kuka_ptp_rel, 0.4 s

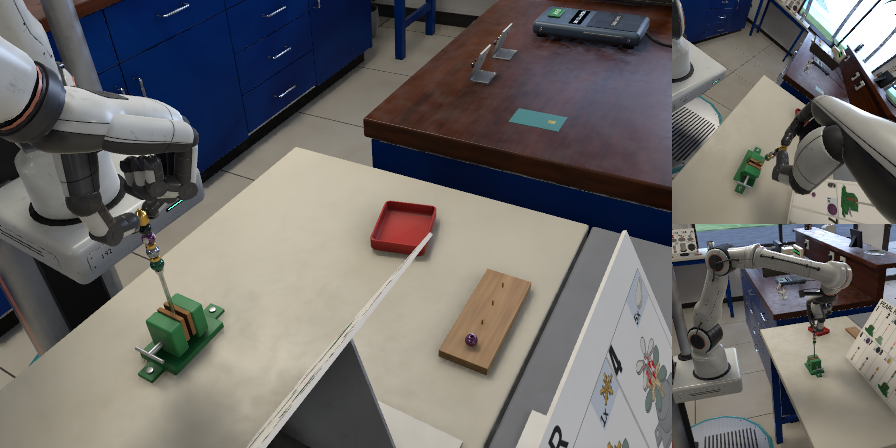R joints 32 16 84 -12 124 -166, 504 -155 190, -1 0 -100, 0 100 0, 2, tips 24 49 155, 26 80 157, 9 64 89, -14 61 79, -31 60 72. Torso joints 409. Camera 992 -451 579, -49 62 -61, 82 57 -8

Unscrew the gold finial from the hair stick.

PTP_REL {A1 0.07, A2 -0.01, A3 0.12, A4 0.02, A5 -0.09, A6 -0.07}
GRIP(8.4)
SET_thumb({thumb_x -0.1, thumb_y -5.1, thumb_z 0.3})
SET_index({index_x -1.0, index_y 5.0, index_z 0.1})
